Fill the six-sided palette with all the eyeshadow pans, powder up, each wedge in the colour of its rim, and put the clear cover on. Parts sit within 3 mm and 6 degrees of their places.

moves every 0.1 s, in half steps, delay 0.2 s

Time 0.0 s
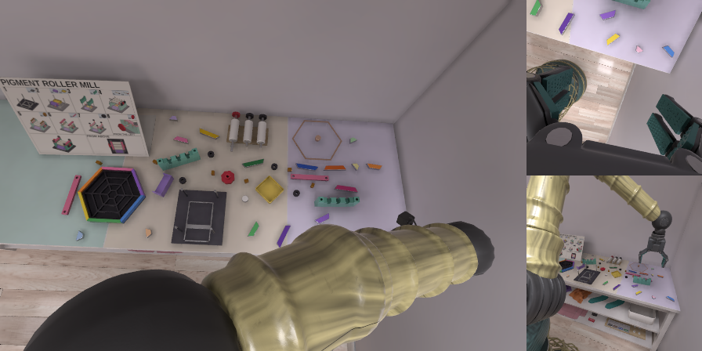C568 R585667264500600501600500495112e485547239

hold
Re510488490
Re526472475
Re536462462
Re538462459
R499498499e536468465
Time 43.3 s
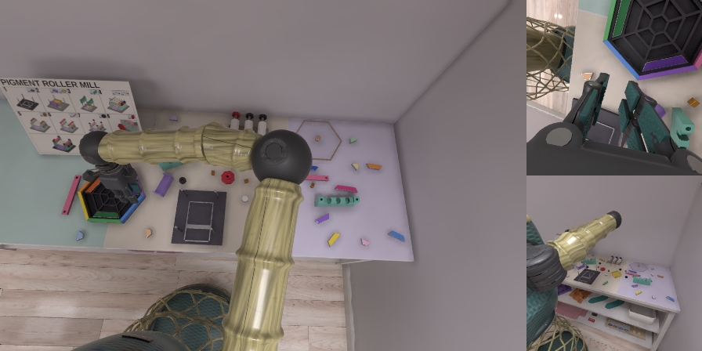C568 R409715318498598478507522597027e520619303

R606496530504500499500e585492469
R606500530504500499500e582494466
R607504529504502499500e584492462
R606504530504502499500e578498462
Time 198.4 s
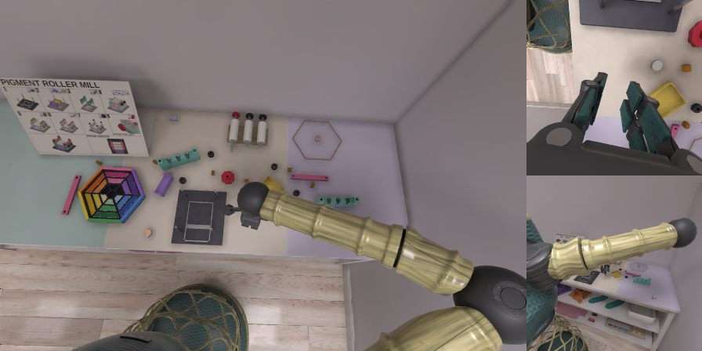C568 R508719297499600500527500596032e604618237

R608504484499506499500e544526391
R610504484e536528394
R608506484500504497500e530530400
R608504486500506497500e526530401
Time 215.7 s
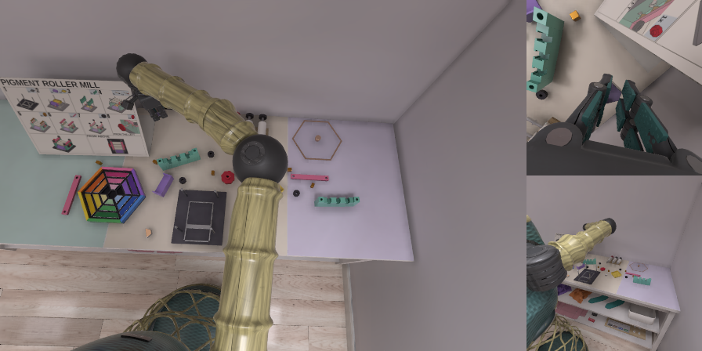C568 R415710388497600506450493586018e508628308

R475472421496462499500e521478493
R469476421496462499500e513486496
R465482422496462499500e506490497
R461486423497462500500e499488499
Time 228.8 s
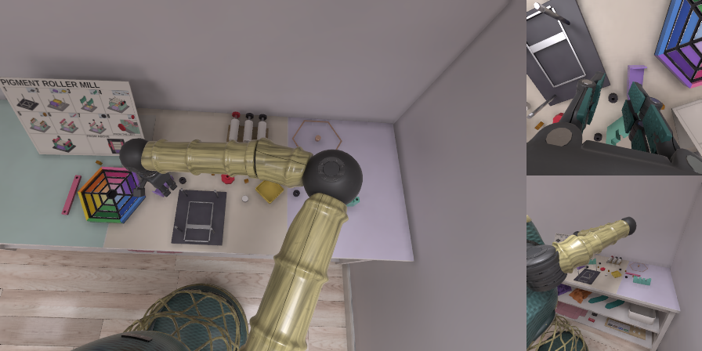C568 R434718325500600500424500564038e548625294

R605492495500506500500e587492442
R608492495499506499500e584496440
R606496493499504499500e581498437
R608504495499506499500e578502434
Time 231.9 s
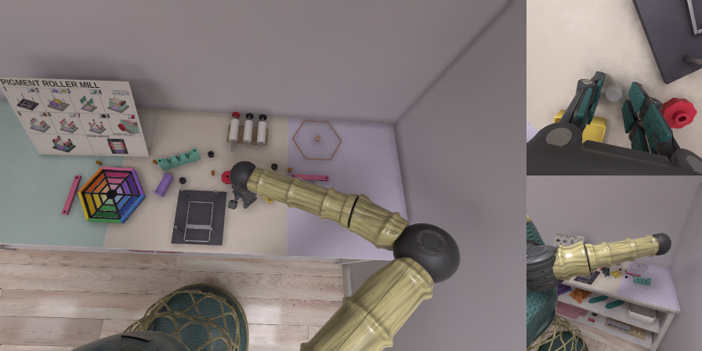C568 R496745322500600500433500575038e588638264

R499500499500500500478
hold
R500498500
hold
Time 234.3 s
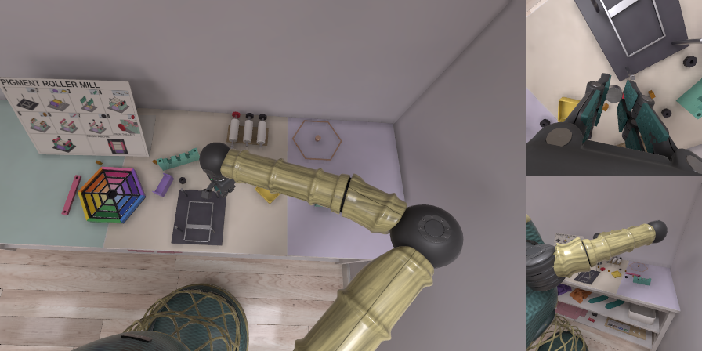C568 R473715323500600500433500575022e575623275

R391502501e418498562
R393506502e415506559
R394508501e413508555
R394508501e408508552
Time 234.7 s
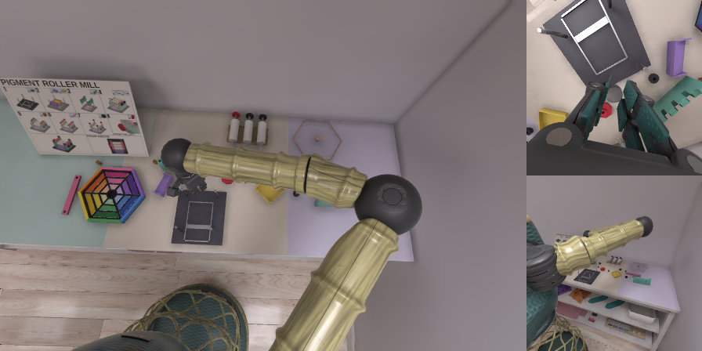C568 R450714323500600499433500575022e557622289

R394508501e406510548
R394510501e405512543
R394510501e404514539
R393512502e405516535
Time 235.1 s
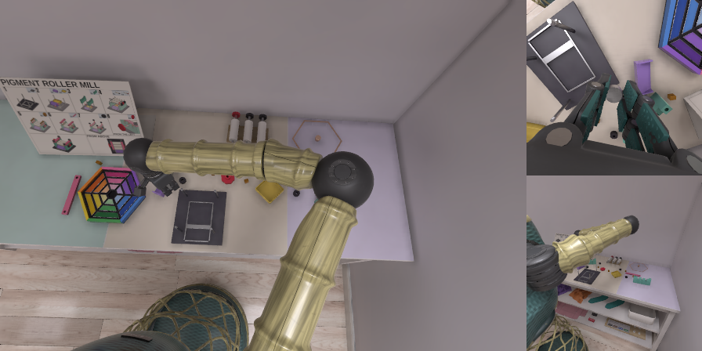C568 R427716323500600499433501575022e537624299

R394514501e401516531
R394516501e402518526
R395518502e401520522
R401522502e402524518
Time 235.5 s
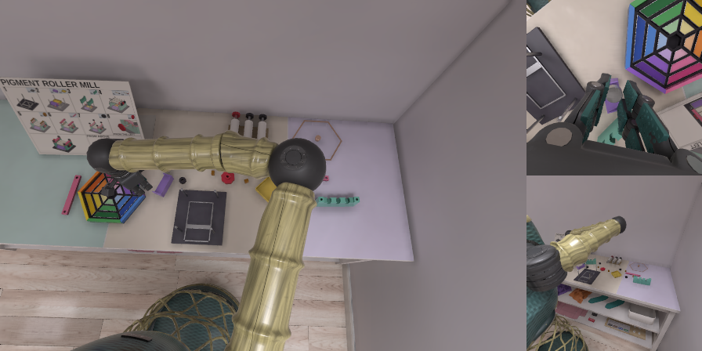C568 R404718324500600499434501575022e515628306

R405526501e411524512
R417528501501498501500e421526508
R429532500e429528505
R446538500e446528503
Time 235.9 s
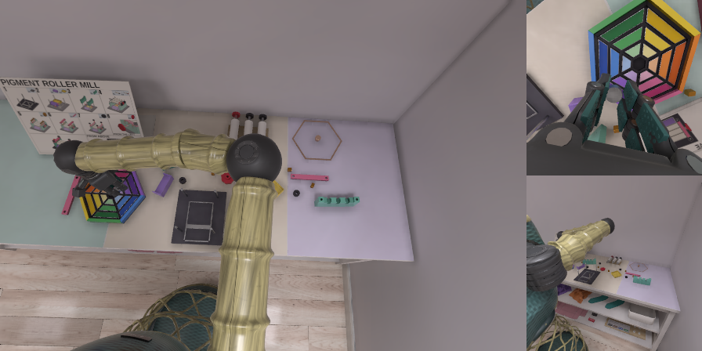C568 R382724324500600499433501575022e495633309

R463544503e462530501
R482542501e479528504
R493536501
R500528500
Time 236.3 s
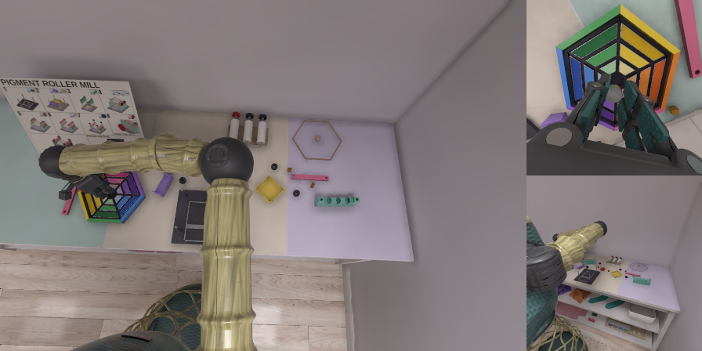C568 R372732324500600499433501574022e485639310

R503520500
R501512499
hold
hold
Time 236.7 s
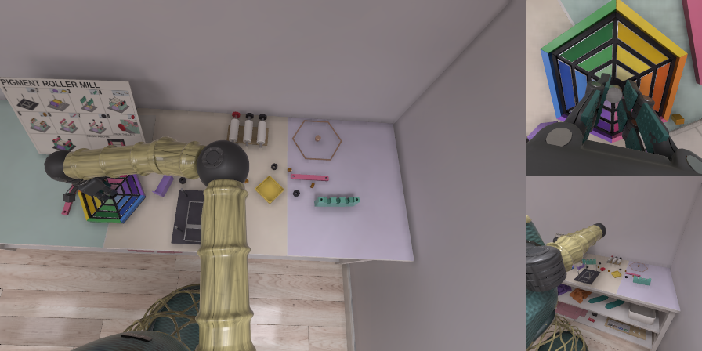C568 R372738324500600500433500574022e485641310

hold
R500510500
R500520500
R500522500
R500516500500500500510
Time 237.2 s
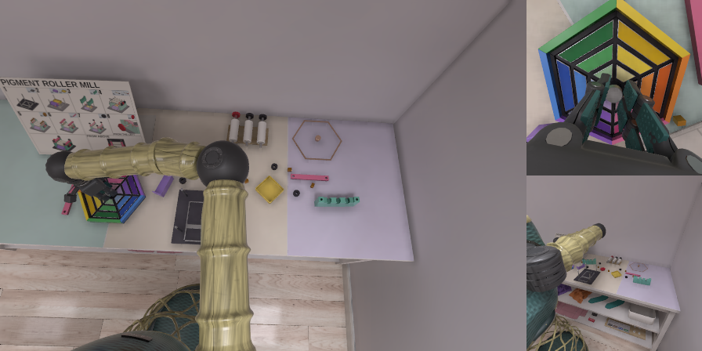C568 R372739324500600499433500574022e484642310

R500510500500500500505
Re500510500
hold
hold
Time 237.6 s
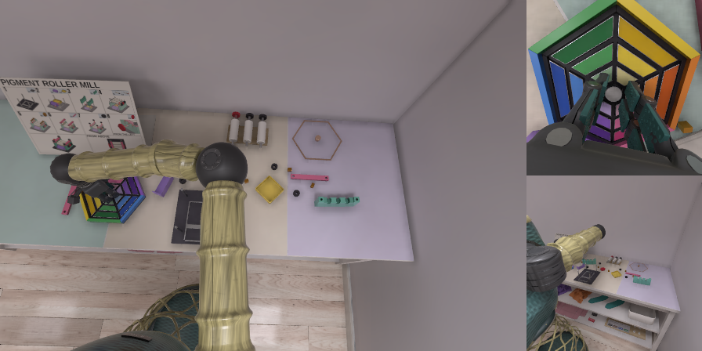C568 R372742324500600499433500574027e484644310

hold
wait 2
R508474503500502500500e513486501
R524450507500504500513
R554442517500504500500e554462500
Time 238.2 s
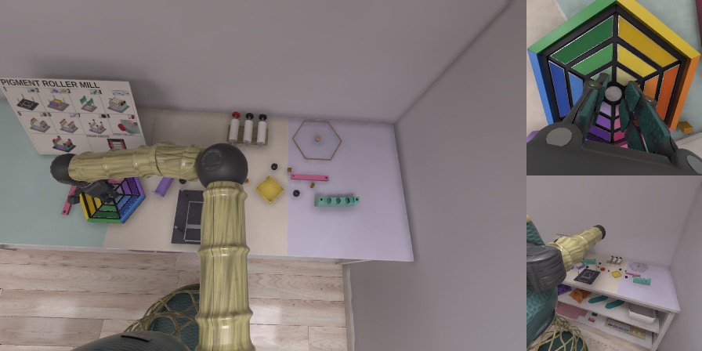C568 R372742324500600499433500574027e485643310

R582450526500506500500e579468498
R600462533500508500500e595470493
R605474534500508500500e599478489
R603480533499508499500e593484486
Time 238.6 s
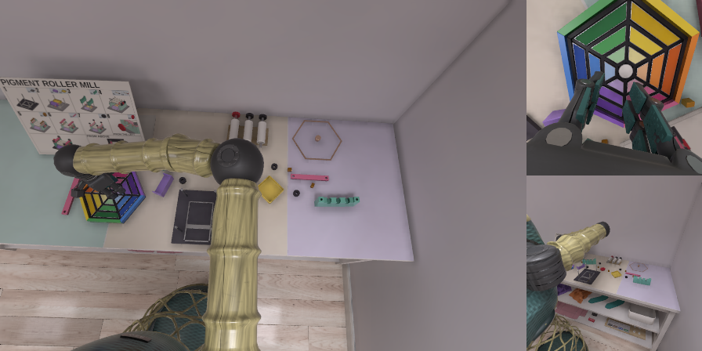C568 R385731329499600500436500577040e501636309

R605484532499508499500e588484483
R605486534499508499500e589484479
R607488534500508500500e586486476
R606492533500508500500e586494474
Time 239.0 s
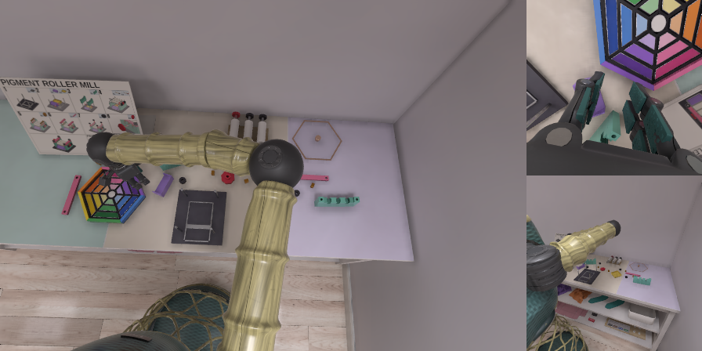C568 R407727336499600500441500581040e521632305

R606494533499508499500e584492471
R605494534499508499500e575492471
R605494534501508499500e571494469
R606494536501508499500e571494466
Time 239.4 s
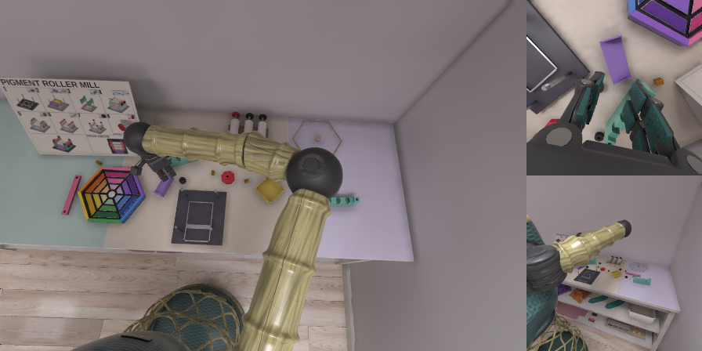C568 R431725343499600499446500584040e539631299

R606496533500508500500e569500465
R605498534499508499500e564498465
R605500534499508499500e562502464
R605500534501506499500e555500465
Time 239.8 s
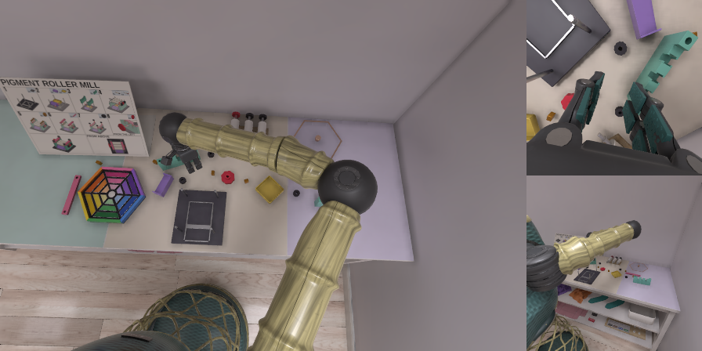C568 R454724351499600500451500587040e554630292

R605500534501506499500e552498465
R605498534500508500500e548502466
R605498534500508500500e545502466
R606500533501508499500e545508466
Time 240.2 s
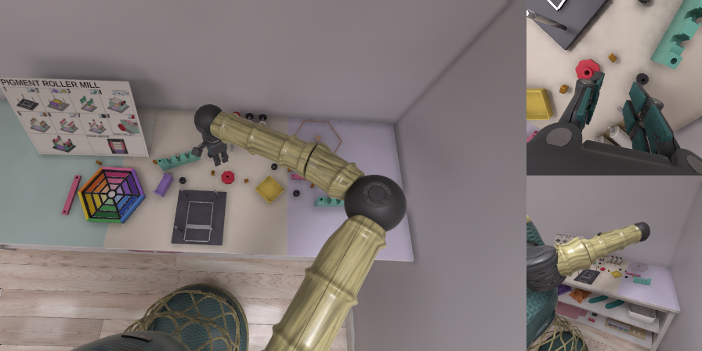C568 R476724358499600500455500589040e566630284

R605500534501508499500e540508469
R606500536500508500500e534506472
R605502534500508500500e531504472
R605500534501508499500e527506476
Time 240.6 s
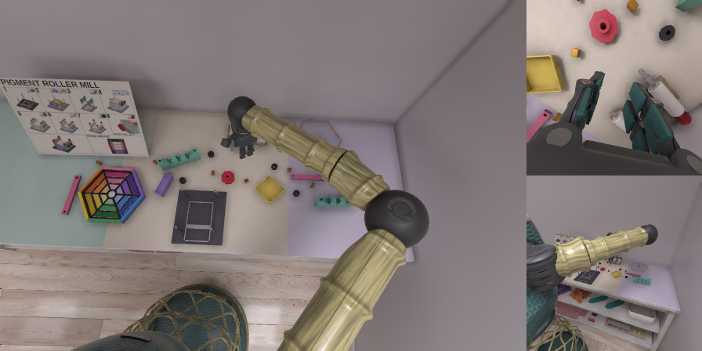C568 R500724365499600500461500592040e575632277

R606502533500508497500e523510480
R606504533500508497500e518512485
R605504534501508499500e517506483
R602506534501508499500e513510487
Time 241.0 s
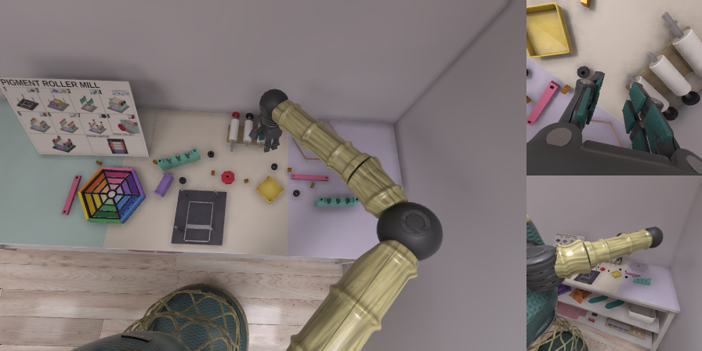C568 R522724373500600499466500594040e580634272

R605504534501508499500e509514494
R603506533500508500500e507516493
R599510532500508500500e501514499
R589512530501506499500e499516501
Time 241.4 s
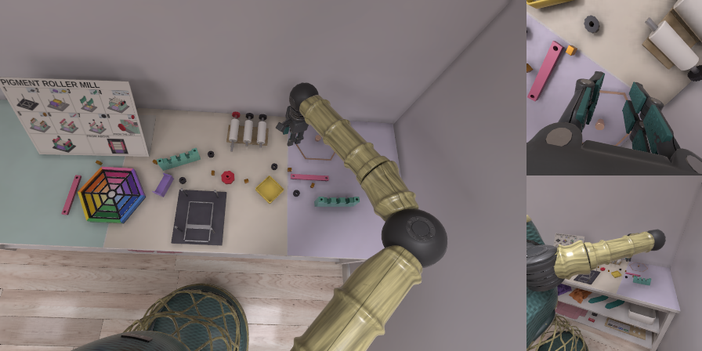C568 R545725380500600500472500596040e582637270

R579512529503506497500e494516508
R564520521e493520510
R552524519501504499500e491520508
R532530510501504499500e491520511
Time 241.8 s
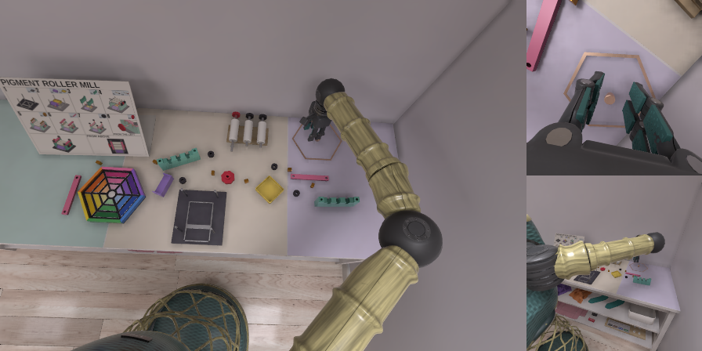C568 R564729386499600500477500597040e581641271

R513534504e493520510
R501528501501502499500e497518503
R497520500e499512501
R499510499
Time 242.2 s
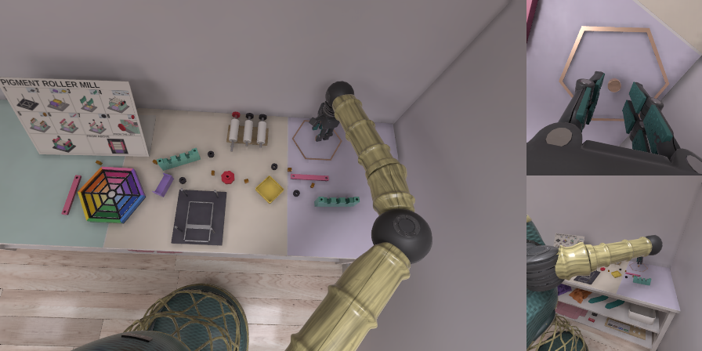C568 R571735388500600500479500598040e580645273

hold
hold
hold
hold
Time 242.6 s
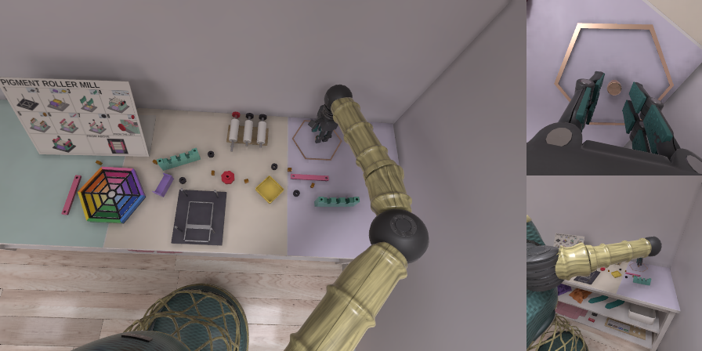C568 R571737388500600500479500598040e580645273

R497512500
R497524500
R497528500
R500524500
R500516500
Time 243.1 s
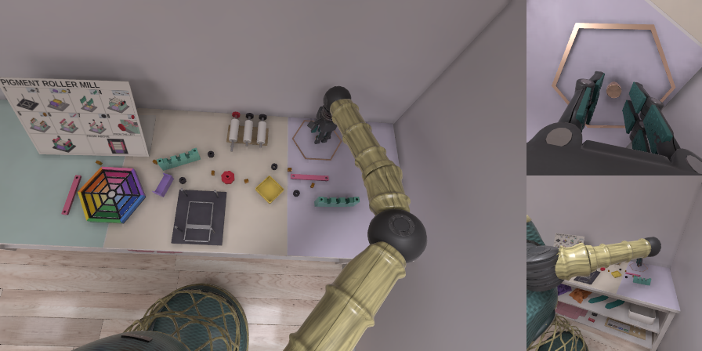C568 R570741388500600500479500598040e579647274

R499510499
hold
R499502499
hold
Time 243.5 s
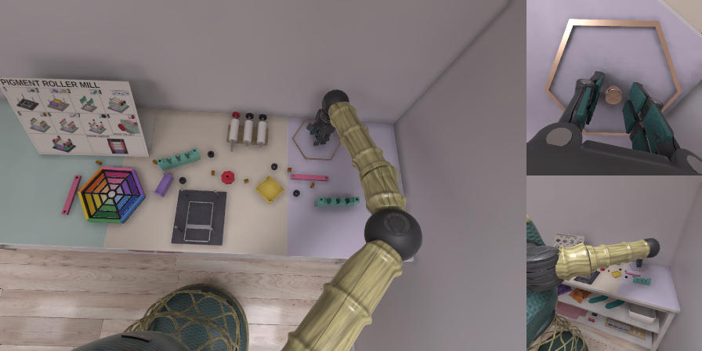C568 R570744388500600500479500598040e579648274

R500500500499500499475
hold
hold
hold
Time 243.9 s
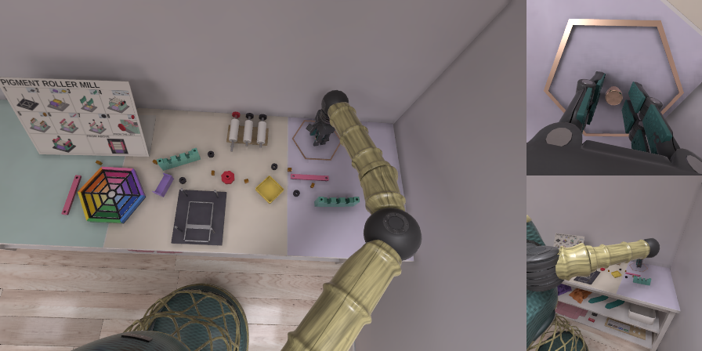C568 R570745388500600500479500598021e578648274

hold
hold
R499498499501500501490
hold
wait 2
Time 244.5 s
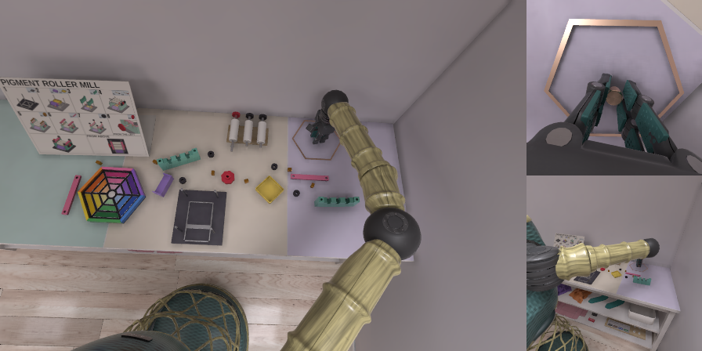C568 R570744388500600500479500598021e578648274

hold
R499498501500500500500
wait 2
R499498499
R497484497
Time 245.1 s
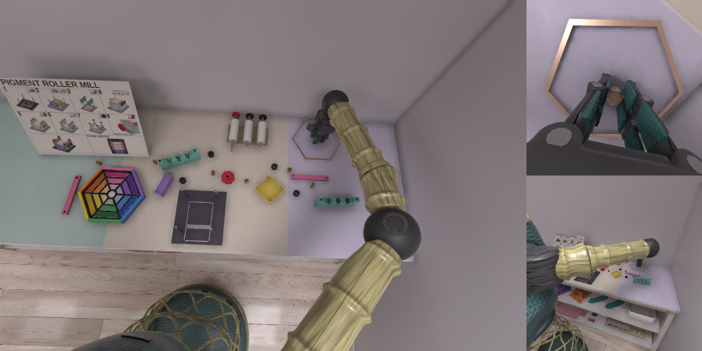C568 R570745388500600500479500598021e578649274

R493458499
R476434493e513464490
R451420484e517458483
R427426474e517458483
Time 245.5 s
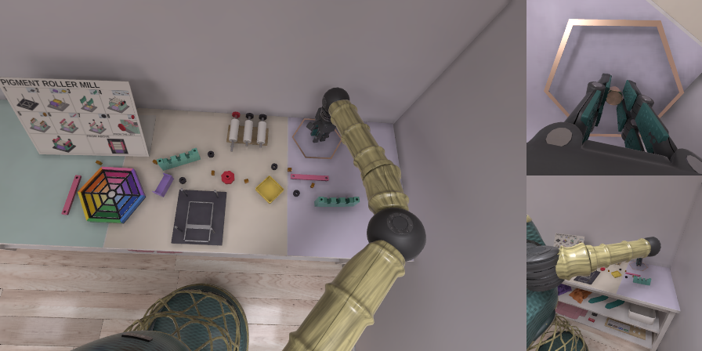C568 R568737387500600500479500598021e580644273

R412440471e511460486
R404454471e504468493
R397464467e500474497
R395468466e496472501
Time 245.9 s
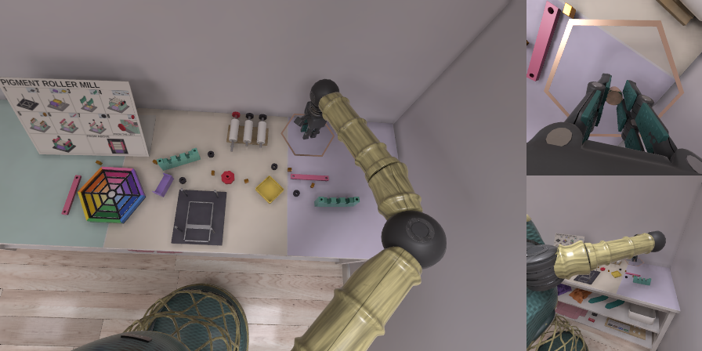C568 R551724382500600501479500598021e583636270

R393474466e491476506
R391480467499502501500e487480510
R393484468e483482514
R394484467e480484517
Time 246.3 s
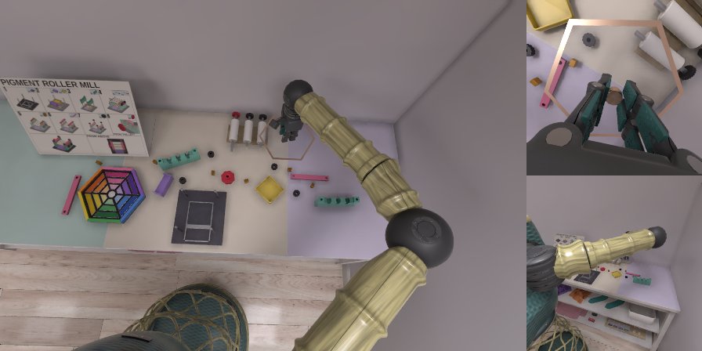C568 R529719375500600500480500598021e581630271

R393486466e476486521
R393488466e473490524
R393492466e470492527
R394494464e466490528
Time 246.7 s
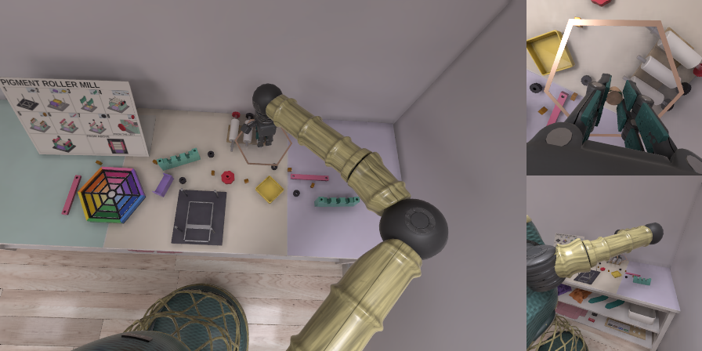C568 R506716368500600500480500598021e576627275

R395492466e460488531
R393494466e460494531
R394492467e455490534
R395496466e450492535
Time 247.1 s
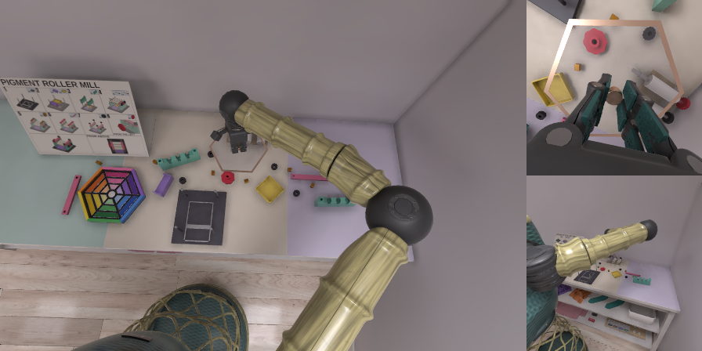C568 R483715360500600500480500598021e568625281

R395496466e446496537
R395498466e445494535
R394498467e442496535
R395498466e435496536
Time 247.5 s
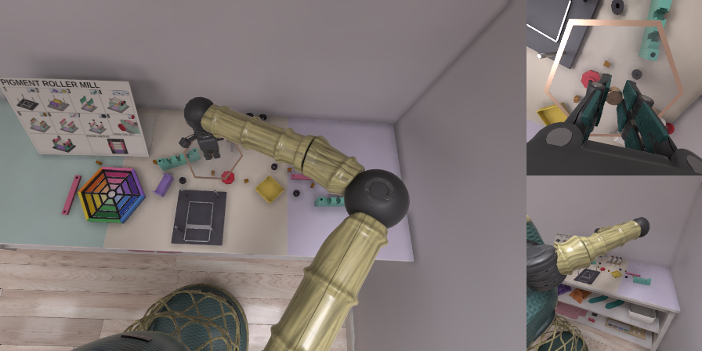C568 R461714353500600500480500598021e557623289

R395500466e433498535
R394500467e428498535
R395500466e426502534
R395500466e426504531
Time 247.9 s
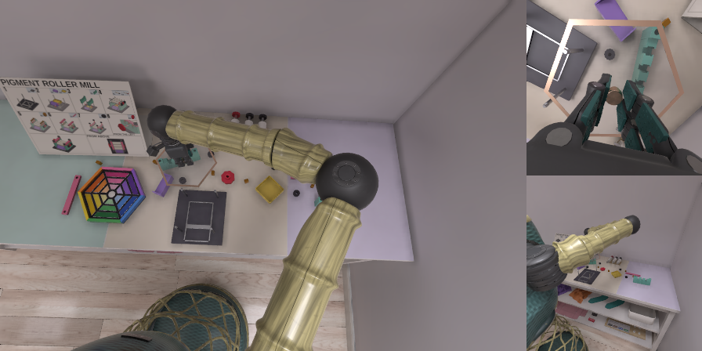C568 R438714346500600500480500598021e542623297

R395504466e422506529
R395506466e415504528
R394506467e415504525
R394508467e415508522
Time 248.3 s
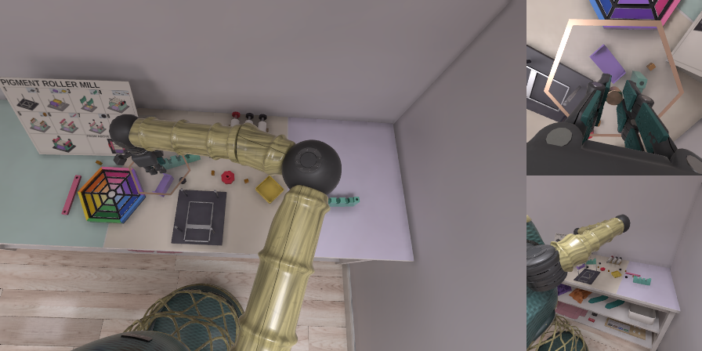C568 R416715339500600500480500598021e525623303

R395512466e412510519
R400514467e409512517
R400518467e409518514
R410522471e417518510
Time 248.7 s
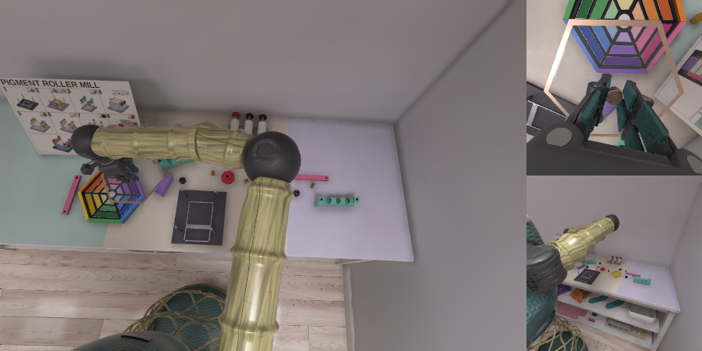C568 R393718332500600500480500598021e505626308

R420528473e425524507
R438534480
R452540483
R470542490
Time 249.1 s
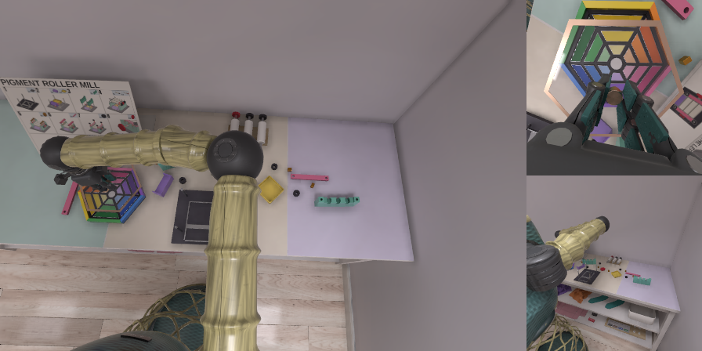C568 R376724326500600500480500598021e489630309

R486540494e484526501
R497534500e496526501
R500526500
R500514500
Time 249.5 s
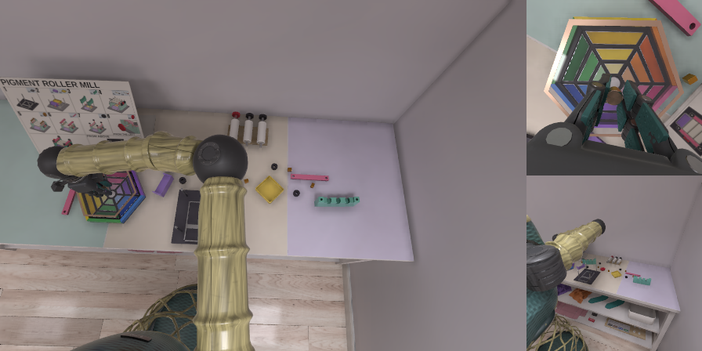C568 R371733325500600500480500598021e484636310

hold
hold
hold
hold
hold
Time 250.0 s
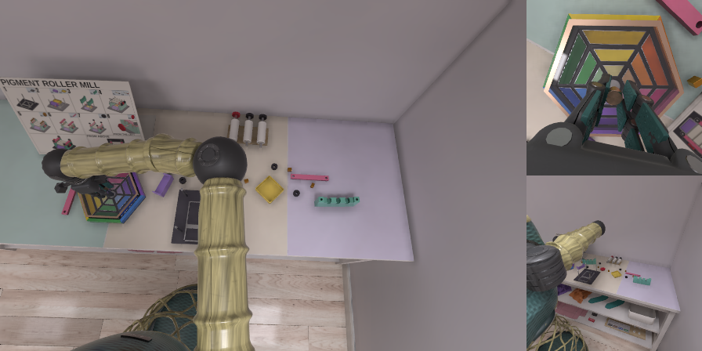C568 R371735325500600500480500598021e484637310

R501500499
hold
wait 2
R500506500
R500514500500502500500
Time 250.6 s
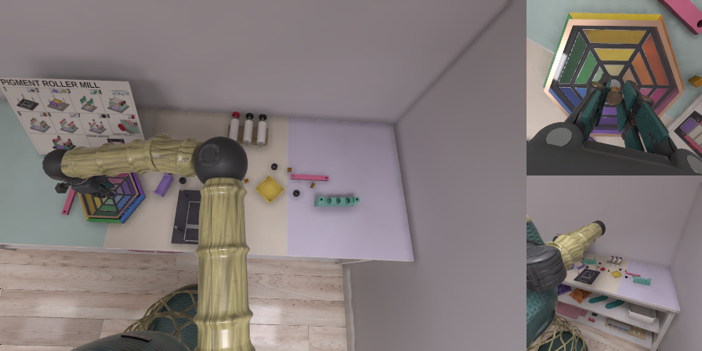C568 R372735325500600500480500598021e484637310

R501520499
R501520499
R499516499
R499510499e500514503
